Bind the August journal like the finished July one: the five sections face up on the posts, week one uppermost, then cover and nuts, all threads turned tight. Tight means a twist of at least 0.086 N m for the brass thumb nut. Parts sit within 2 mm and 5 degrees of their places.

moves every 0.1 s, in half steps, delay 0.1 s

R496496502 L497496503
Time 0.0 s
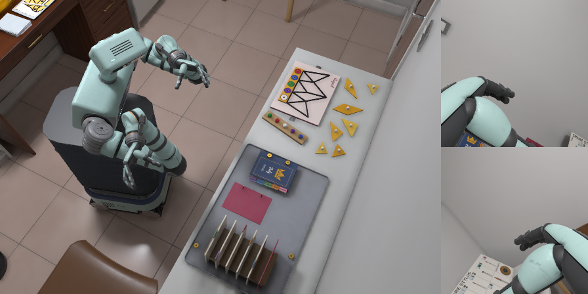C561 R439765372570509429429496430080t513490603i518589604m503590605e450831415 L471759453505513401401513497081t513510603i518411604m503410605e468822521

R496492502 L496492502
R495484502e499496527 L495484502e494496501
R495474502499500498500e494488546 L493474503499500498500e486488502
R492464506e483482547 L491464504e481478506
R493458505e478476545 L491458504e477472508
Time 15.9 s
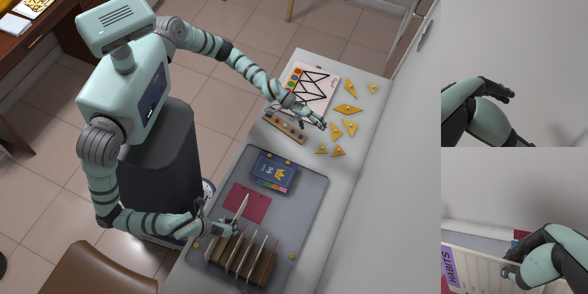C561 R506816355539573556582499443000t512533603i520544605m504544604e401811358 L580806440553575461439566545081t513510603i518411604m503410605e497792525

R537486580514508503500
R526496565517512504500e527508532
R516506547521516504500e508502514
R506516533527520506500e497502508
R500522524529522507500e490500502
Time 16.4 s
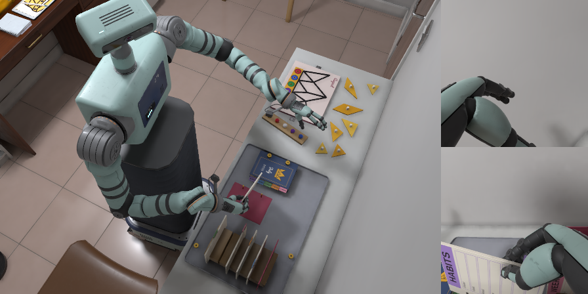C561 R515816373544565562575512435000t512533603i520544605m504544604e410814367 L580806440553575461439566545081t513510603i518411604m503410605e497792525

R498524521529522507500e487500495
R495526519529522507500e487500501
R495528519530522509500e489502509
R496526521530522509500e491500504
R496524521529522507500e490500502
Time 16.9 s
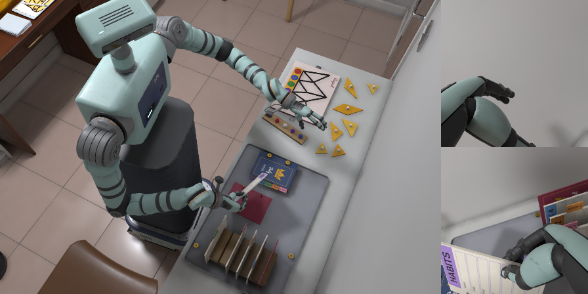C561 R515822379552552568560534428000t512533603i520544605m504544604e407814369 L580806440553575461439566545081t513510603i518411604m503410605e497792525

R495526519529522507500e491500508
R495524518529522507500e492500506
R494522516530522509500e492498497
R492522512530524509500e492500501
R492520508529524507500e490500502
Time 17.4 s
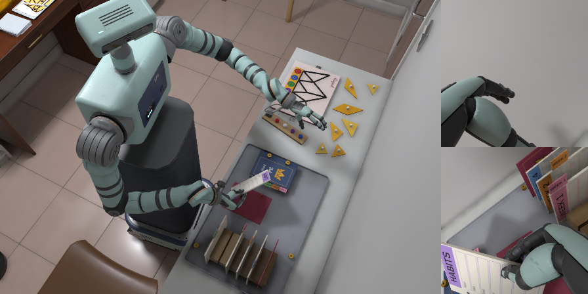C561 R514830385565536568539561431000t512533603i520544605m504544604e404814370 L580806440553575461439566545081t513510603i518411604m503410605e497792525

R491520504529522507500e490500507
R487518501529522507500e489500509
R486516497530522509500e487500501
R487514495530522509500t504533481i494480490e489500505
R486512493529522507500e488502516
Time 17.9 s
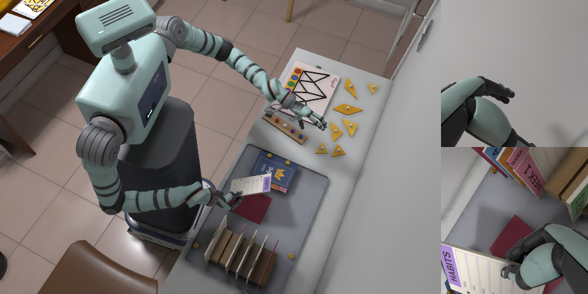C561 R512835385577523560519581445000t512533603i520544605m504544604e401814371 L580806440553575461439566545081t513510603i518411604m503410605e497792525

R485512491529522507500
R485514491529522507500
R485512491529522507500
R485514491530524509500
R487518495530524509500
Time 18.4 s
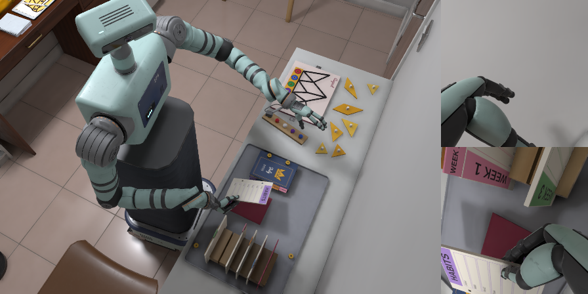C561 R509839382586514549505594465000t512533604i520543606m504544604e397814377 L580806440553575461439566545081t513510603i518411604m503410605e497792525

R490524498529522507500
R496524500524518505500
R498518501517514504500
R498510501508508503500
R497502499503502501500
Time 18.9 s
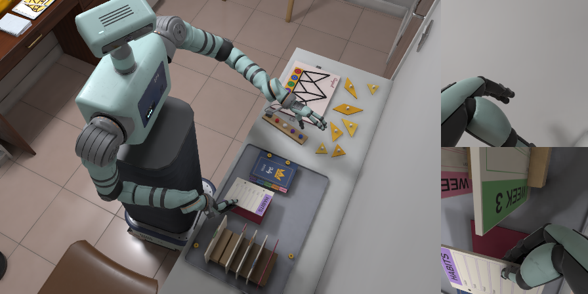C561 R508845381593510535494599489000t512533604i520543605m504544604e396815384 L580806440553575461439566545081t513510603i518411604m503410605e497792525

hold
hold
R497500499503500501500t505533480m499485492
R497504499505498502500
R495508498508496503500
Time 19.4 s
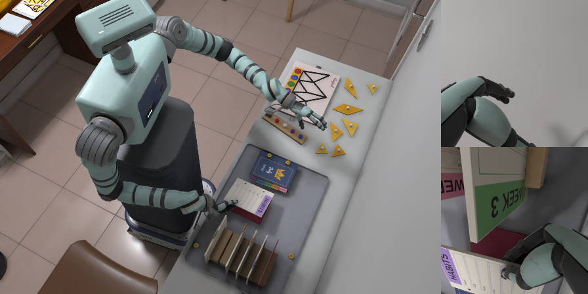C561 R508846381593510535493599491000t511533604i520542605m506545605e397815384 L580806440553575461439566545081t513510603i518411604m503410605e497792525

R494510496510496502500
R494512496511498504500
R494512496509498505500
R497510497
R497510499497498503500
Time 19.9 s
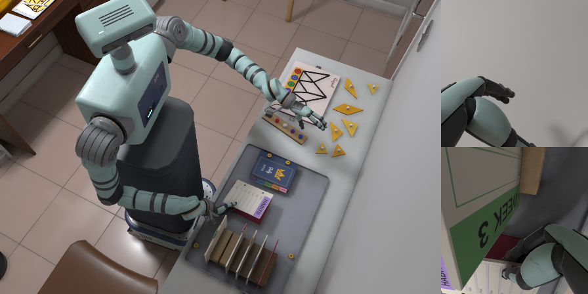C561 R507850380592510538489599499000t511533603i520542605m507545605e397815380 L580806440553575461439566545081t513510603i518411604m503410605e497792525

R498510501488498507500
R499510503481500511500t507533481m497483490
R500506504481500511500
R502504504484500509500
Ri493479488
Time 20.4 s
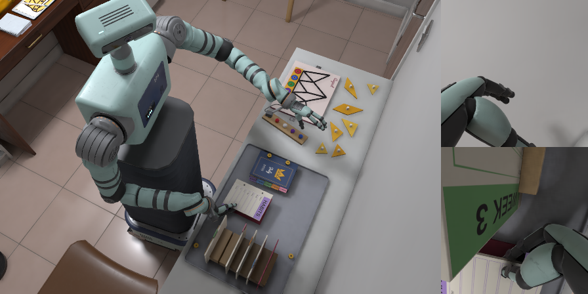C561 R507853381590522537482597487000t513534603i521544606m505544605e399815382 L580806440553575461439566545081t513510603i518411604m503410605e497792525

R498498501496500502500
hold
hold
R498494501
R498490501
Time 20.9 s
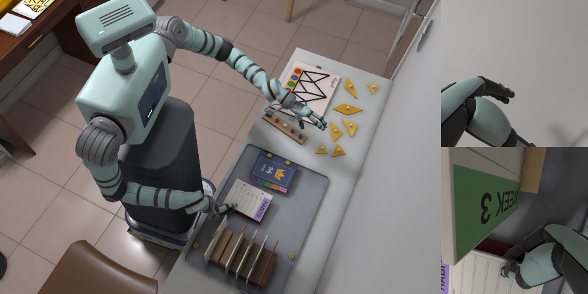C561 R507853381590524536480597484000t513534603i521545606m505544605e400815383 L580806440553575461439566545081t513510603i518411604m503410605e497792525

R498484501498500501500
R499478498496500502500e503500497
R499472498490498507500e509500496
R497468499483494512500
R498472501485496511500
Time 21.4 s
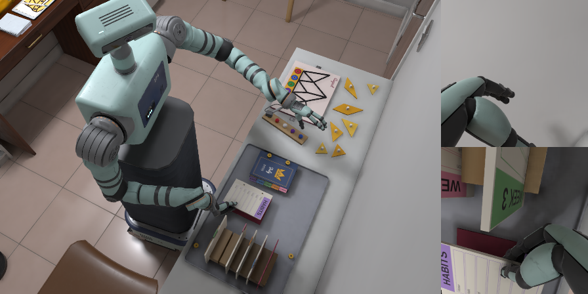C561 R507848381589530535477595479000t513533604i521544606m505544605e401815383 L580806440553575461439566545081t513510603i518411604m503410605e497792525

R497480499489498509500
hold
hold
hold
hold
R497500499503500497500
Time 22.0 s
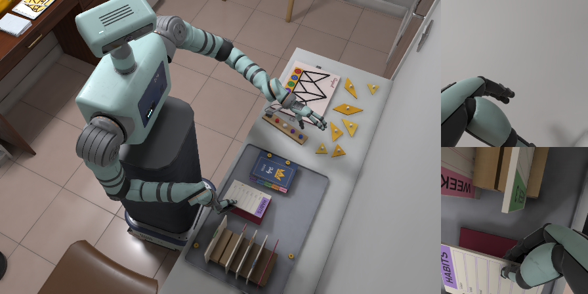C561 R507846381586537535472592472000t512533604i520543606m505544605e403815384 L580806440553575461439566545081t513510603i518411604m503410605e497792525

R497502499505500496500
R497506499508500494500
R497510497511500491500
R497512497511500491500
R497512497512500493500
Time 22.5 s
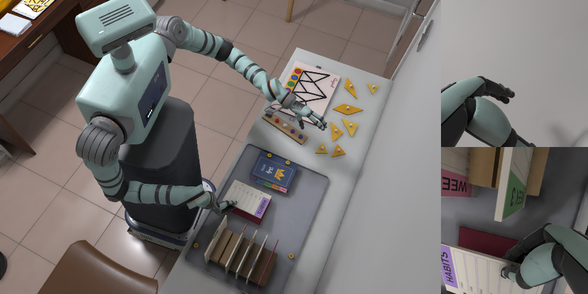C561 R507847380588531537476594477000t512533604i520543606m505544605e401815383 L580806440553575461439566545081t513510603i518411604m503410605e497792525

R497512497508500494500
R497510497
R497512499498500501500
R499512503493500503500
R499510503489500505500
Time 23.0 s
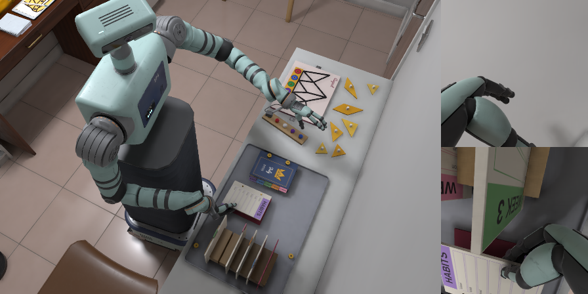C561 R507851380589526538480596482000t512533604i520543606m505544605e400815381 L580806440553575461439566545081t513510603i518411604m503410605e497792525

R499508503489500505500
R501502502493500503500
R500498500
hold
hold
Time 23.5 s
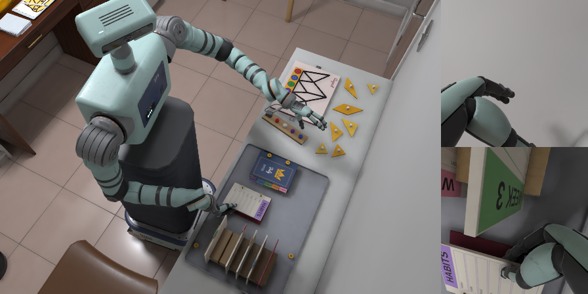C561 R507854380588532536476594475000t512533604i520543606m505544605e401815383 L580806440553575461439566545081t513510603i518411604m503410605e497792525

R497496499498500505500t502518492i497489495m500492495
R497494499496500511500t500501500i500499500m500499500
R500494500493500514500t500499500i500501500m500501500
R497494499493500518500t500499500i499502500m499502500e526502504
R494496496491500524500t500499499i500502499m500502499
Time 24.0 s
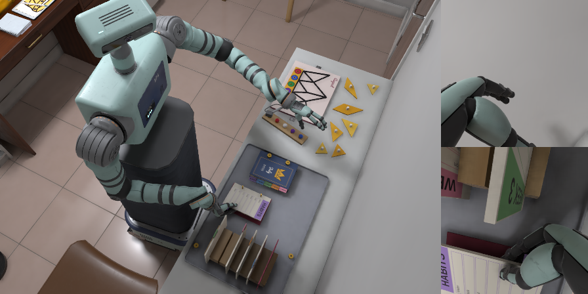C561 R507853380585540535468591472002t513531604i521545606m505546606e404815385 L580806440553575461439566545081t513510603i518411604m503410605e497792525

R491500489489500525500t500498499i500502499m499502499
R483500481493500518500t500493500i500509500m500507500
R476496476496500511500i500509499
R475486474495498504500t500497501i499506500
R479470477494492501500i499501500
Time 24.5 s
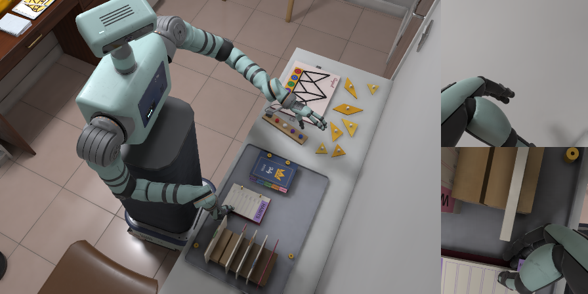C561 R503854375577556531454582466016t512525604i521553605m505553606e408816386 L580806440553575461439566545081t513510603i518411604m503410605e497792525

R486442484488484499500e494500485
R495414493484478494500m500499499e501500487
R499398498481474491500e509500490
R500394500480472489500e516500493
R500394500480472489500e525500493
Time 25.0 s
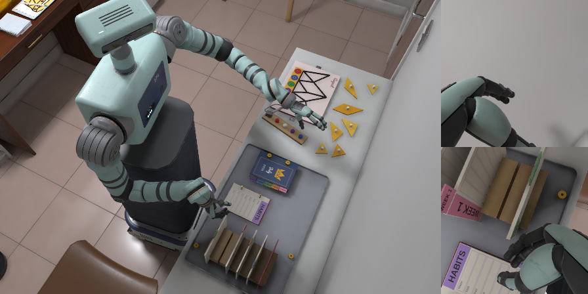C561 R500834373573557537466578447015t512525605i520553605m505553605e407816383 L580806440553575461439566545081t513510603i518411604m503410605e497792525

R501398497482472488500e534500492
R504408489482472488500e537498484
R505422482480470489500
R508442473480472489500
R511460465480472489500
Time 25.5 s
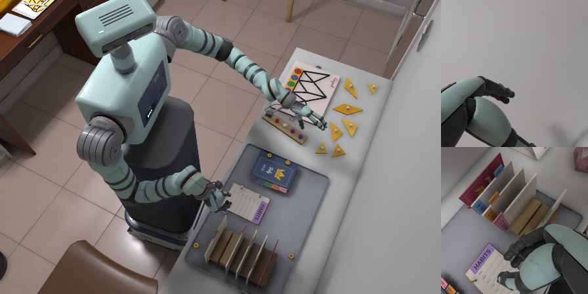C561 R501810370567558546491568427015t512525605i520553605m505553605e416815379 L580806440553575461439566545081t513510603i518411604m503410605e497792525

R515478454479472487500
R518490446479470487500
R518500442480470489500
R518504442480472489500
R518504442479472487500
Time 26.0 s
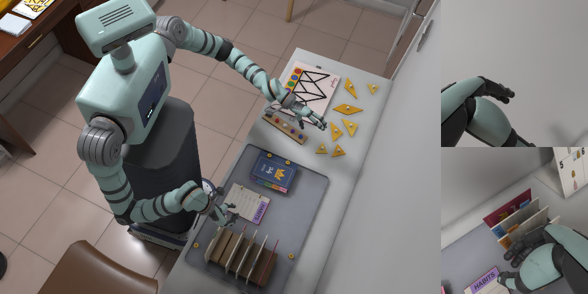C561 R506807358561560552517554417015t512525605i520553605m505553605e415812361 L580806440553575461439566545081t513510603i518411604m503410605e497792525

R518504442479472487500
R518504442480472489500
R520504441480472489500
R520506441479472487500
R518506442479472487500
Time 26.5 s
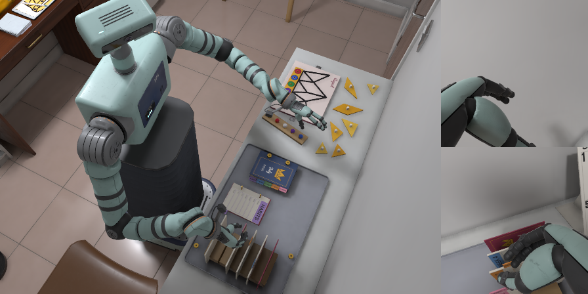C561 R512808342552565555544535417015t512525605i520553605m505553605e412806346 L580806440553575461439566545081t513510603i518411604m503410605e497792525

R518504442479472487500
R519504444480472489500
R519506444480472489500
R517508444479472487500
R511514451480474489500
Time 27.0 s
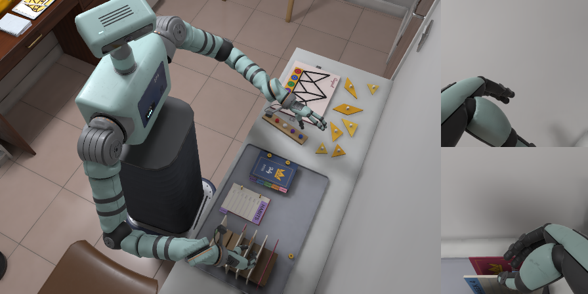C561 R518811325544570556571512430015t512525605i520553605m505553605e413800337 L580806440553575461439566545081t513510603i518411604m503410605e497792525

R506524458481476491500
R499536468483478492500
R493546475486482493500
R490540482489486494500
R492528491491490495500
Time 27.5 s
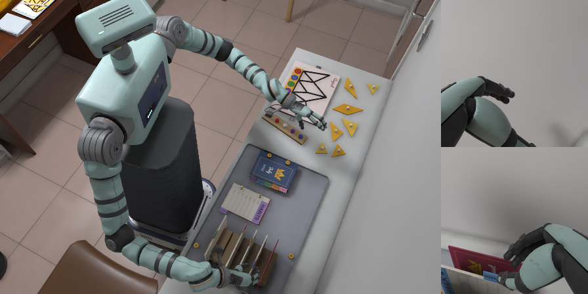C561 R519821314538575554584496446015t512525605i520553605m505553605e416797334 L580806439553575461439566545081t513510603i518411604m503410605e497792525

R497514497
R498502501
hold
hold
R501502506
R505510511498500501500
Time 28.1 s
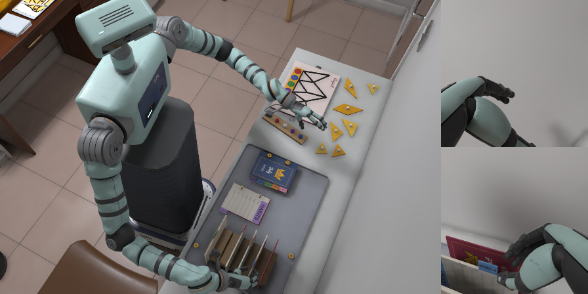C561 R518824313538576553586493449015t512525605i520553605m505553605e416798335 L580806440553575461439566545081t513510603i518411604m503410605e497792525

R507516516
R509520520e513514519
R510522522
R509520520
R505516515
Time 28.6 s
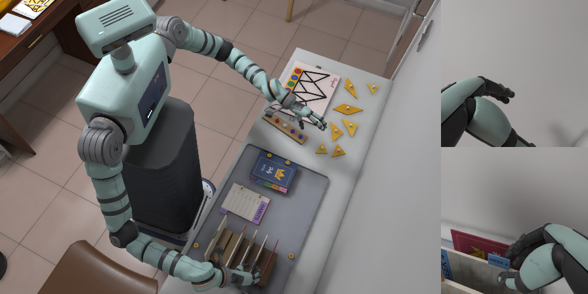C561 R520830318537577552586493449015t512525605i520553605m505553605e418801339 L580806439553575461439566545081t513510603i518411604m503410605e497792525

R503510512
hold
R499498503
hold
hold
Rt500503500i500497500m500498500
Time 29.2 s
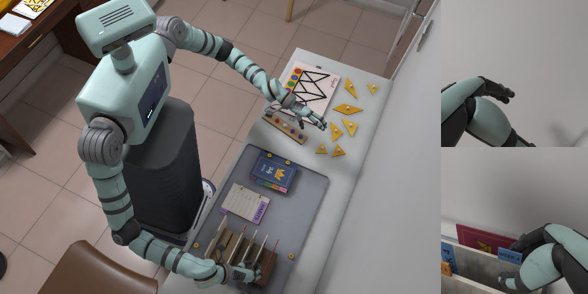C561 R521833320537577552586493449015t512525605i520553605m505553605e419802340 L580806440553575461439566545081t513510603i518411604m503410605e497792525

Rt500505500i500495500m500496500
Rt500505500
Rt500505500i500495500m500496500
Rt500505500i500495500m500496500
Rt500505500i500495500m500496500
Rt500503500i500496500m500496500
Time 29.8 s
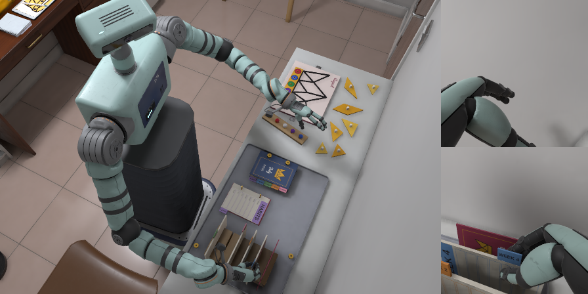C561 R521833320537577552586493449003t513531605i520547606m505548605e419802340 L580806440553575461439566545081t513510603i518411604m503410605e497792525

Rt501508498i499496499m500498499
Rt503522490i497490495m499492495
Rt505534480i495484491m499486491
R498494501t505536477i495481490m499484490
R498482501m499483490
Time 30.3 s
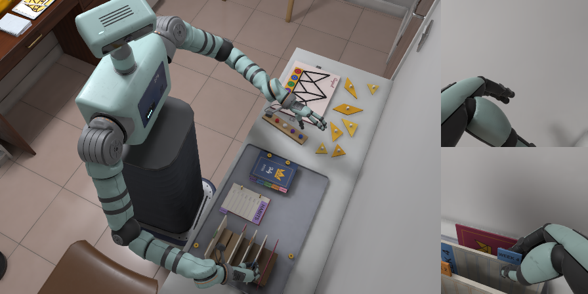C561 R521833320537577552586493449000t513534604i521545605m504546605e419802340 L580806440553575461439566545081t513510603i518411604m503410605e497792525

R499466503
R501450506t506534479i495480490
R505440515
R519444538
R533454564
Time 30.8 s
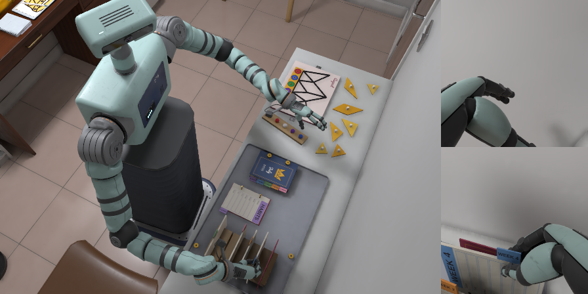C561 R522825321537577552585493449000t513535604i520546606m506546605e418800338 L580806439553575461439566545081t513510603i518411604m503410605e497792525

R540464581e535512524
R545468587e542514532
R546468591e546512535
R546468591
R542470586502500499500
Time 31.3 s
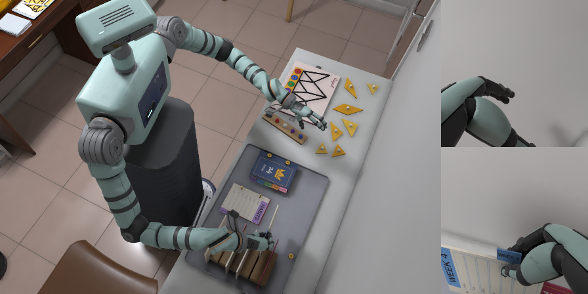C561 R533814343537577552585493449000t513535604i521545605m506546605e427803344 L580806440553575461439566545081t513510603i518411604m503410605e497792525

R535474581504502500500
R521482567512506501500
R504492555517512504500
R489500540522516506500
R478506529527520506500
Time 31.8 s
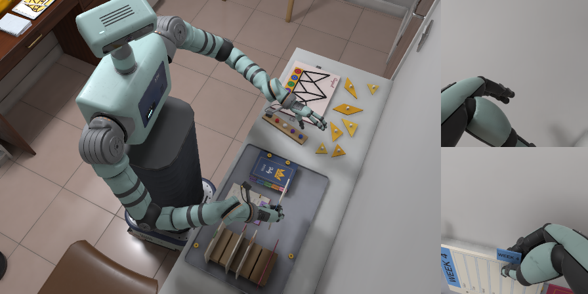C561 R541809363539573556583499444000t513535604i521545605m506546605e436805354 L580806440553575461439566545081t513510603i518411604m503410605e497792525

R474510525529522507500e479516522
R473512523530522509500e476512515
R472512521528522509500e477512517
R473512523529522507500e474510511
R472512525529522507500e474510509
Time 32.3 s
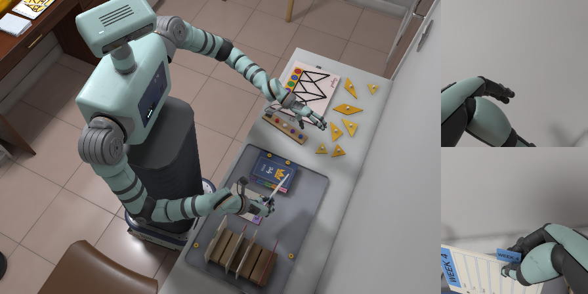C561 R536811370545562564571519432000t513535604i521545605m506546605e430810361 L580806440553575461439566545081t513510603i518411604m503410605e497792525

R472510525529520507500e473508508
R471512524530520509500e474508509
R473512523530522509500e475506507
R473512523529522507500e473506508
R472514521527522508500e472504506
